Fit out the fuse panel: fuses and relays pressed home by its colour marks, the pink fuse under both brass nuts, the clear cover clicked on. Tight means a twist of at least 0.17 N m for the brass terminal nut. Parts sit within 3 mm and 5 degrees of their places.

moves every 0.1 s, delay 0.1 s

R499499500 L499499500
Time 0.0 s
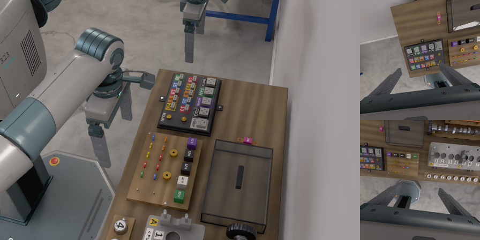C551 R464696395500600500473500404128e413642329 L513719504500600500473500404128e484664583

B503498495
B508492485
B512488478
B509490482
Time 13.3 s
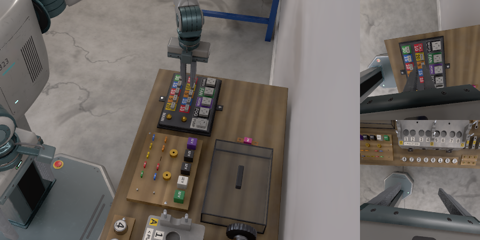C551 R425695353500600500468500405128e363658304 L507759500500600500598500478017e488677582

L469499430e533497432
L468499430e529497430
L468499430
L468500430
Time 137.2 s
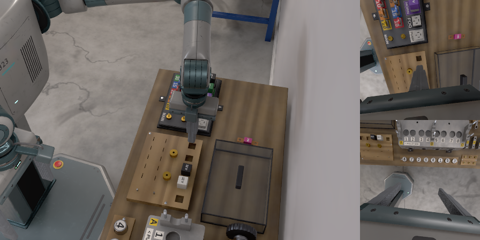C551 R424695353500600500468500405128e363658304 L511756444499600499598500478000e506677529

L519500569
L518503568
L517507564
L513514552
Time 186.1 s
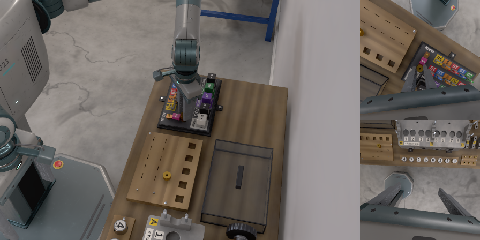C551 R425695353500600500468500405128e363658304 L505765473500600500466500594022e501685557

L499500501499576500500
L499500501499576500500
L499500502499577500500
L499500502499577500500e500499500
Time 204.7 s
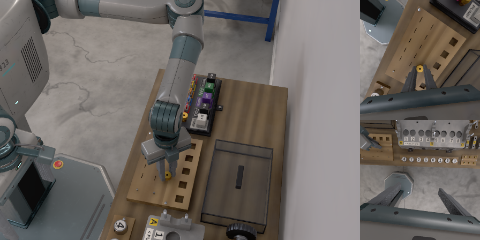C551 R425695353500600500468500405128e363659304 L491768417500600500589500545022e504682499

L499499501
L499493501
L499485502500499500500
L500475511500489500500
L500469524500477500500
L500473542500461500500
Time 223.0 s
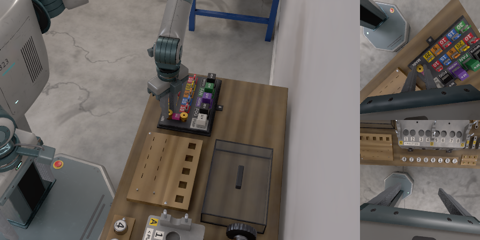C551 R425695353500600500468500405128e363659304 L492765475500600500579500561022e500674557

L499499502499577500500
L499499502499577500500
L500499502499576500500e499496499
L500499502500576500500
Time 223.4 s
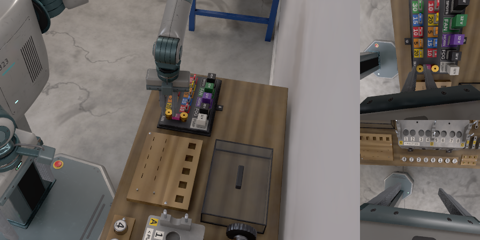C551 R425695353500600500468500405128e363658304 L492765475500600500598500481022e500673557

L500499502500576499500
L500499502500576499500e501499498
L500499501499577499500
L500499501499577499500e500498499
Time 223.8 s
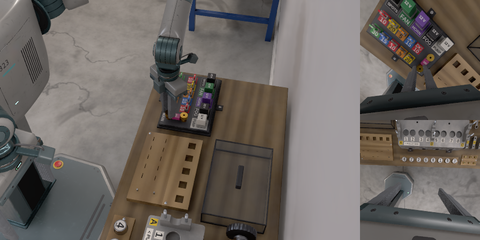C551 R425695353500600500468500405128e363659304 L492765475499600500553501415022e500673556

L500499501499577499500
L500499501499576500500e500496499
L500499501499576500500
L500499501499576500500
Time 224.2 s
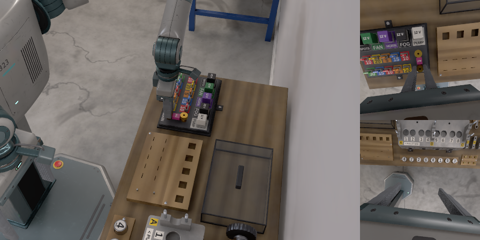C551 R425695353500600500468500405128e363659304 L492766476500600500472500404022e500672556

L500499501499576500500e500498500
L500499501499576500500
L500499501499576500500e500497500
L500499501499562500500
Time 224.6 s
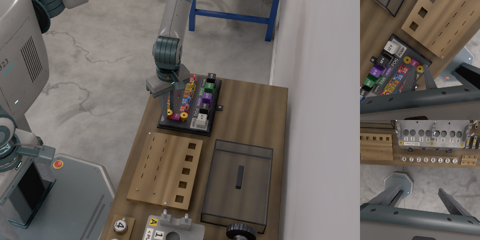C551 R425695353500600500468500405128e363659304 L492766476500600501410500455022e500671556

L500499501499540500500
hold
hold
hold
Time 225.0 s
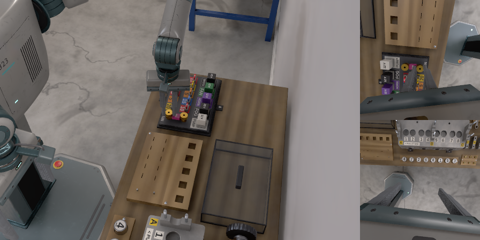C551 R425695353500600500468500405128e363658304 L492766476500600500400500498022e500671556

hold
L500499501499500500510
L500499501499500500509
hold
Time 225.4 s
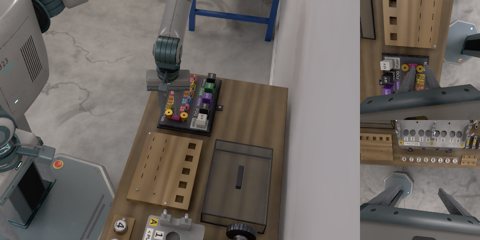C551 R425695353500600500468500405128e363658304 L492766476500600500400500500031e500671556

L498499500500485500500
L498499500500462500500e500499498
L499499500501442500500
L499499501501430500500
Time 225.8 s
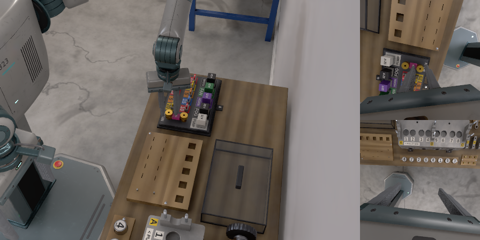C551 R425695353500600500468500405128e363658304 L492765476500600500402500478031e500671556

L500498501500425500500e500502500
L499499501500423500500
L499499501500423501500e500501501
L499500501500423501500
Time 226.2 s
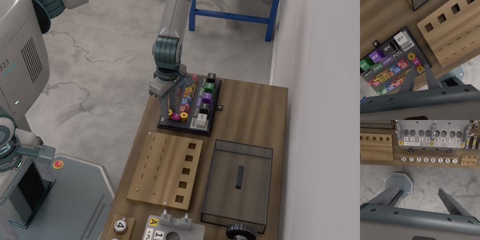C551 R425695353500600500468500405128e363659304 L492765476500600500448500414031e500671556

L500500501500422501500
L499500501500422500500e500502500
L499499501500422500500
L499499501500423500500
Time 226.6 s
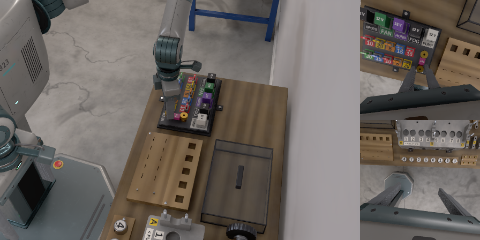C551 R425695353500600500468500405128e363659304 L492765476500600500530500405031e500672556

L499499501500423500500e501502500
L499499501500423501500
L500499501500422500500
L500500501500422500500e500503500
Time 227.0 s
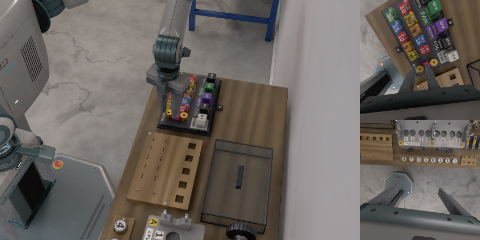C551 R425695353500600500468500405128e363658304 L492765476500600500591500459031e500672557

L499500501501422500500
L499499501500423501500
L499499501500423501500e500502499
L499499501500423500500
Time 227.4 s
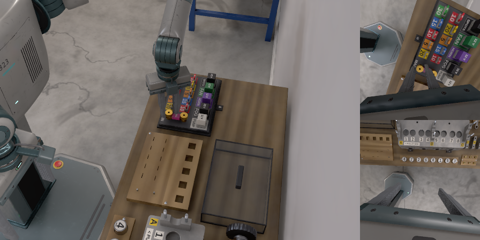C551 R425695353500600500468500405128e363659304 L492765476500600500591500541031e500674557

L499499501501422500500
L499499501501422500500e501501498
L500499501500422500500
L500499501500423500500
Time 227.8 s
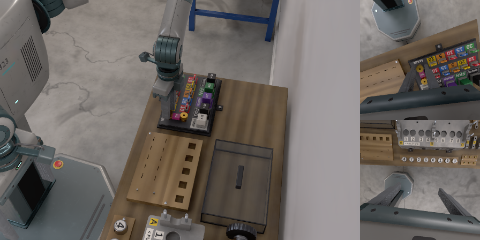C551 R425695353500600500468500405128e363659304 L492765476500600500529500596031e500674557

L499500501500423500500e500503500
L499500501500423500500
L499500501500437500500
L499499500500460500469
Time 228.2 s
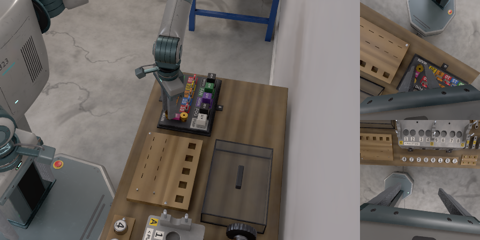C551 R425695353500600500468500405128e363659304 L492765476500600500449500586031e500675557

hold
L499499501
hold
hold
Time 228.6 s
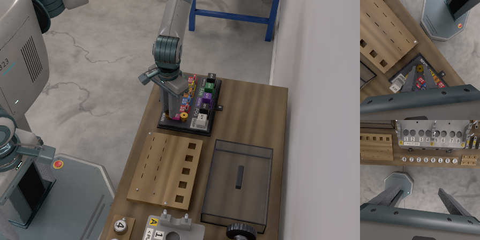C551 R425695353500600500468500405128e363659304 L492765476500600500429500571022e500676558

L499499501500508500500
L499499501500522500500
L499499501500540500500e500497498
L499499501500556500500
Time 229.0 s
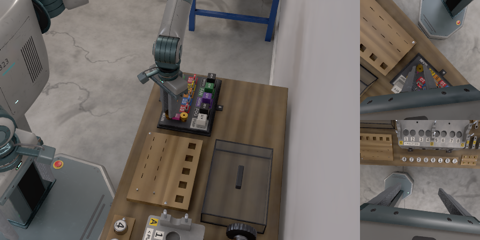C551 R425695353500600500468500405128e363659304 L492765476500600500439500579022e500676558

L499499501500567500500e501495497
L499499501500573500500
L499499501500575500500
L499499501500576500500e501497497
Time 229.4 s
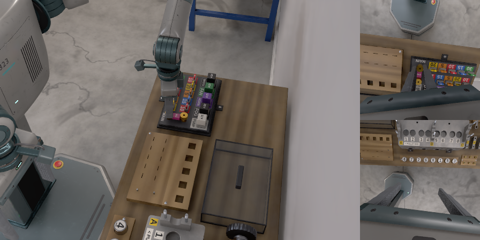C551 R425695353500600500468500405128e363658304 L492765475500600500505500600022e500675557

L499499501499576500500
L499499501499576500500
L499499502499576500500e499497500
L499499502499576500500
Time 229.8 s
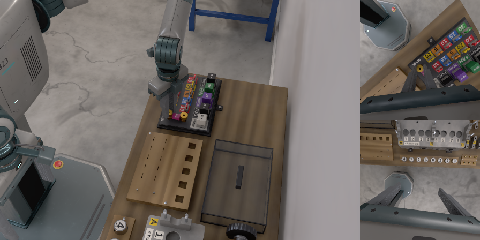C551 R425695353500600500468500405128e363658304 L492765475500600500577500564022e500674557

L499499502499577500500e499495499
L499499502499577500500
L500499502499577499500
L500499502499576499500e500498498
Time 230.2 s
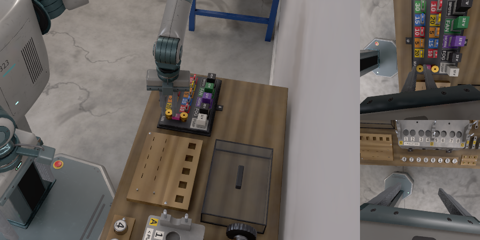C551 R425695353500600500468500405128e363659304 L492765475499600500599501485022e500673557

L500499502500576499500
L500499502500576499500
L500499502499576499500e500497498
L500499502499576499500
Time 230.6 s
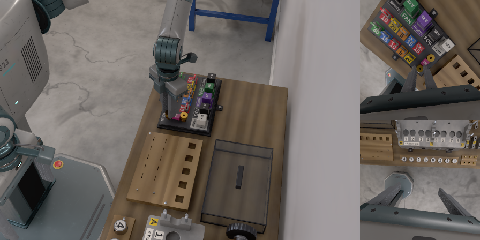C551 R425695353500600500468500405128e363659304 L492765475499600500556501417022e500672556

L500499501499576499500
L500499501499577499500e500498499
L500499501499577499500
L500499501499577500500e500497499
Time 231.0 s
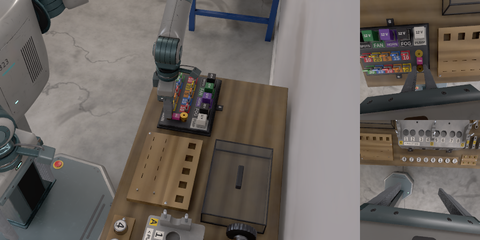C551 R425695353500600500468500405128e363659304 L492766476500600500477500403022e500672556

L500499501499576500500
L500499501499576500500e500498500
L500499501499576500500
L500499501499566500500e500499500
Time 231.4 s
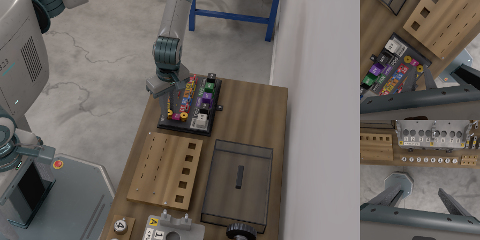C551 R425695353500600500468500405128e363659304 L492766476500600501412500452022e500671556

L500499501499544500500
L500499500499523500500
hold
hold
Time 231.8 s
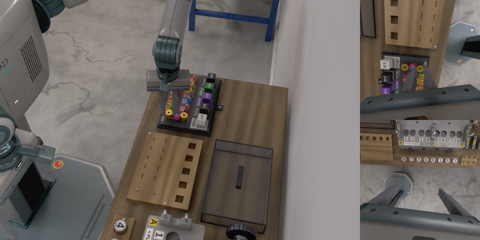C551 R425695353500600500468500405128e363658304 L492766476500600500400500498022e500670556

hold
hold
L500499500499500500510
L500499500499500500509
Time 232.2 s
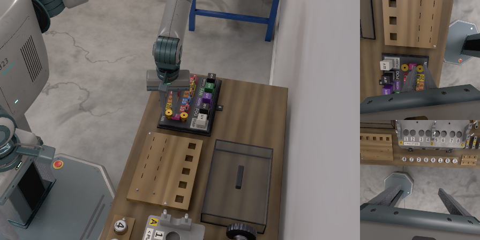C551 R425695353500600500468500405128e363658304 L492766476500600500400500500022e500670556

hold
hold
L498499501500489500500
L499499501500467500500e500500499
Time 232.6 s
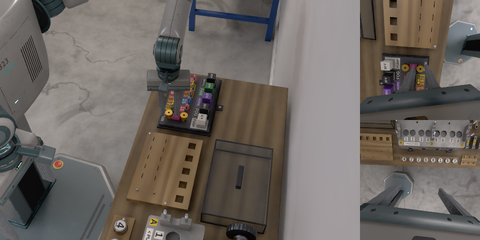C551 R425695353500600500468500405128e363658304 L492765475500600500400500499031e500671556

L499499501500447500500
L499499501500433500500e500500499
L499499501500427501500
L499499501500425501500
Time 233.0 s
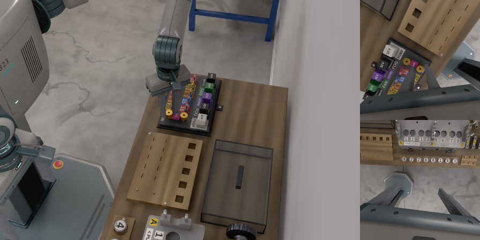C551 R425695353500600500468500405128e363659304 L492765476500600500415500447031e500671556

L499499501501424501500e501502499
L499500501501424500500
L499500501501424500500
L499500501500424500500e500502500
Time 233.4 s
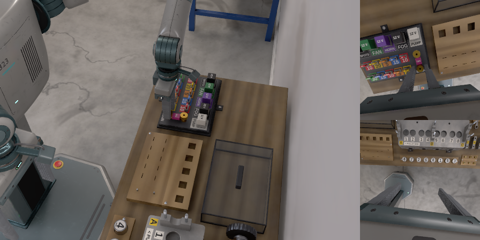C551 R425695353500600500468500405128e363658304 L492765476500600500482500402031e500671556

L500499501500424500500
L500499501500424500500
L499499501500424500500e500502500
L499499501500424500500
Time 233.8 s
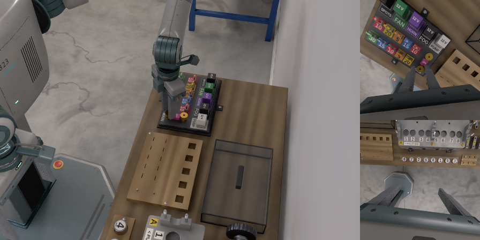C551 R425695353500600500468500405128e363659304 L492765476500600500560500420031e500672556

L499499501500424500500
L499499501500424500500e500501500
L499499501500424500500
L500499501500423500500
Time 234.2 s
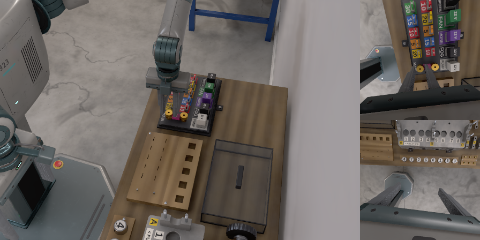C551 R425695353500600500468500405128e363659304 L492765476500600500600500490031e500673557

L500499500500423500500e501504500
L500500501500436500500
L499500501500458500500
L499500501500479500469
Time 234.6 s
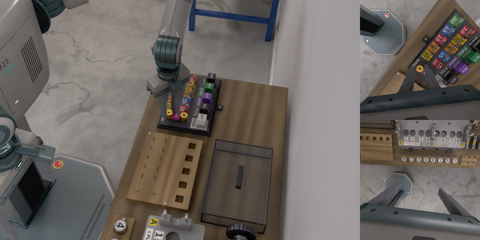C551 R425695353500600500468500405128e363659304 L492765476500600500578500563031e500674557

hold
hold
hold
L500499501500508500500
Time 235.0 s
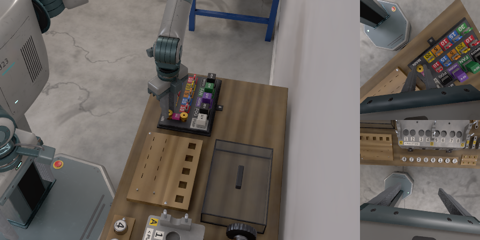C551 R425695353500600500468500405128e363658304 L492765476500600500570500571022e500674557

L500499501500521500500e500497498
L500499501500538500500
L500499501500555500500
L500499501499566500500e500497498
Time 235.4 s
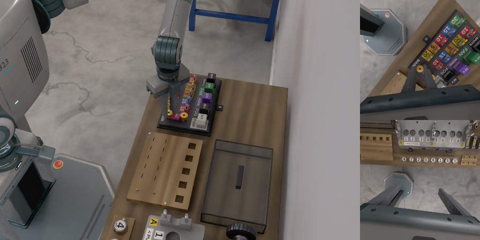C551 R425695353500600500468500405128e363659304 L492765476500600500585500552022e500674557

L500499501499572500500
L500499501499574500500
L500499501499575500500e500497499
L500499501499576500500
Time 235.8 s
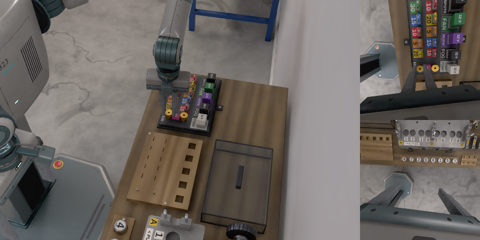C551 R425695353500600500468500405128e363659304 L492766476499600500598501478022e500673556

L500499501499576499500
L500499501499576499500e500497498
L500499501499576499500
L500499501499569499500
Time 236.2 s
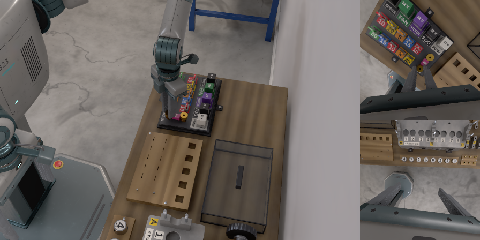C551 R425695353500600500468500405128e363659304 L492766476499600500550501413022e500672556

L500499501499558499500
L500499501499548500500e500498500
L500499501499542500500
L500499501499539500500
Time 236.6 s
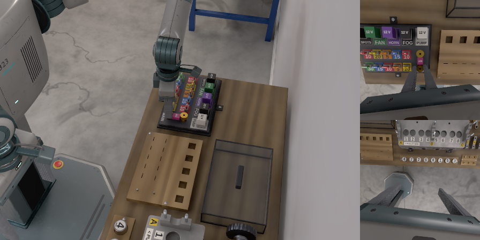C551 R425695353500600500468500405128e363659304 L492766476500600501488501401022e500672556

L500499501499538500500
L500499501499537500500
L500499501499537500500e499497501
L500499501499538500500
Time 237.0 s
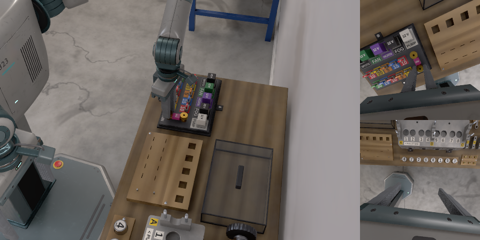C551 R425695353500600500468500405128e363658304 L492766476500600501450500414022e500671556

L500499501499538500500
L499499501500493500500
hold
hold
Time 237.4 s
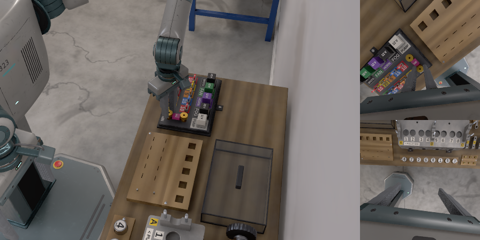C551 R425695353500600500468500405128e363659304 L492766475500600500431500427022e500671556

hold
hold
L499499501500497500514
hold
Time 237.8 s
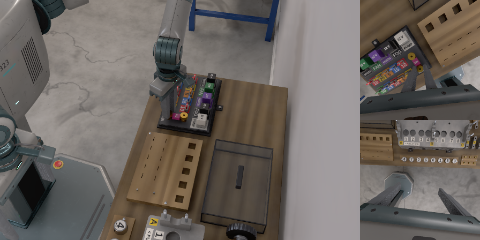C551 R425695353500600500468500405128e363659304 L492766475500600500441500419023e500671556

hold
hold
L500498501500500500500
L499490501
L500480500500498500500
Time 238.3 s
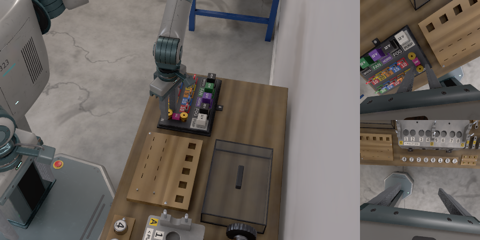C551 R425695353500600500468500405128e363659304 L492765476499600500443500418036e500671556

L503465496500491500500e497478498
L510458488500481500497
L522463472500471500500
L533475458500463500500
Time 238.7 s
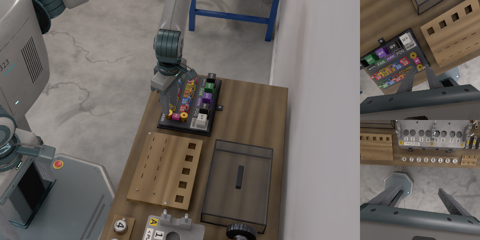C551 R425695353500600500468500405128e363659304 L493757474500600500449500414033e499666556

L541487448500459500500
L545494443500457500500e512496442
L546498442500456500500
L547499442500456499500
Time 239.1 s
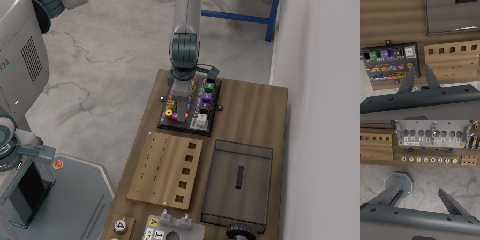C551 R425695353500600500468500405128e363659304 L505751460499600501489501401033e502663542

L546500442500456499500
L547500442500456499500
L547500442500456499500
L547501442500456499500
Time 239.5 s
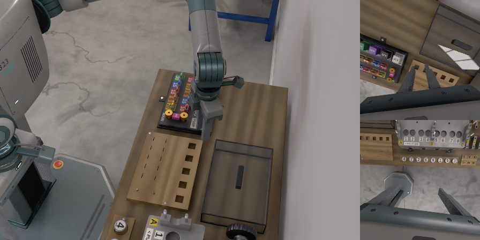C551 R425695353500600500468500405128e363659304 L520751441498600501537502407033e505664522

L546501443500456498500
L544501446500456498500
L538503453500456498500
L532505461500458498500
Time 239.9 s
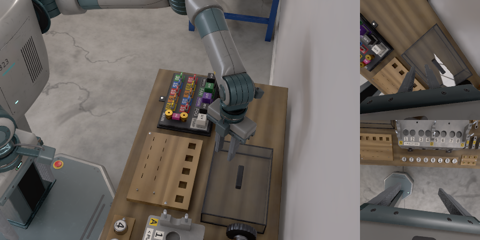C551 R425695353500600500468500405128e363658304 L535751423498600501576502435033e503668500

R499499502 L523508473500462498500
L515509482500470498500
L508507492500481499500
hold
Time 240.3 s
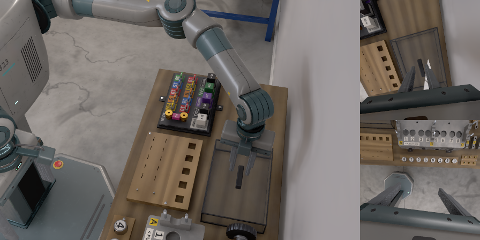C551 R425695353500600500468500405128e363658304 L544753412499600501596501472033e499674483

L501500501499496499500
L500499501
hold
hold
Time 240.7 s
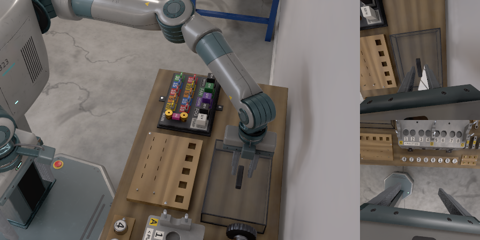C551 R425695353500600500468500405128e363658304 L545754411499600501598501480033e499675482

L497505500500501500500
L495510499
L495515499500502500500
L496516500500502500500
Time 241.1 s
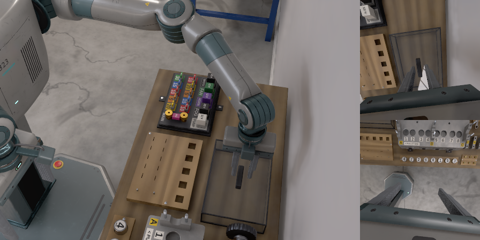C551 R425695353500600500468500405128e363658304 L544755410499600500598501480033e499675481

L498512501e498508493
L498507502
hold
hold
